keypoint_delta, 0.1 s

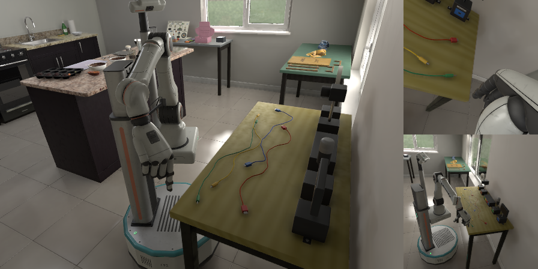R -181 566 744, -21 96 16, 65 26 -72, 97, tips 21 -16 175, 22 143 178, 9 62 105, -14 57 94, -30 56 85. Base. Camera 681, -2 49 87, 100 4 0

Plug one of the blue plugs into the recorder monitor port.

R537488512511506506537497516t500500500i500505498m500500500r500500500l500500501 B500500500
